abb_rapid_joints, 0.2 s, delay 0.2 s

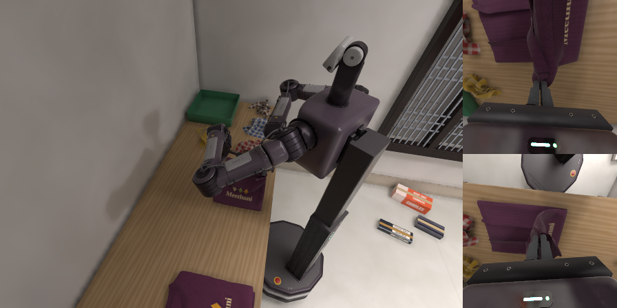R joints 78 -7 -106 110 -79 -25 160, 243 99 204, 12 9 -99, -73 69 -3, 4. L joints 45 60 -61 114 -75 -31 159, 437 234 201, 23 -6 -97, -44 89 -16, 3. Torso joints 879. Base. Camera -240 778 1145, 52 -48 -70, -66 -75 2
T_ROB_R: MoveAbsJ [78.2,-7.4,-106.0,109.8,-78.9,-24.7,160.3], vmax, fine, tool0;
T_ROB_R: g_MoveTo 3.8;
T_ROB_L: MoveAbsJ [45.0,60.0,-60.9,113.8,-74.7,-31.1,158.7], vmax, fine, tool0;
T_ROB_L: g_MoveTo 3.4;
Set_torso [879.4];
Set_base [0.0,0.0,0.0];

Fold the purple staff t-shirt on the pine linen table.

T_ROB_R: MoveAbsJ [75.2,0.3,-110.2,108.0,-72.6,-27.1,151.9], vmax, fine, tool0;
T_ROB_R: g_MoveTo 1.8;
T_ROB_L: MoveAbsJ [46.3,48.2,-63.9,101.3,-75.9,-34.5,159.4], vmax, fine, tool0;
T_ROB_L: g_MoveTo 1.8;
Set_torso [880.3];
Set_base [0.0,-0.1,0.0];
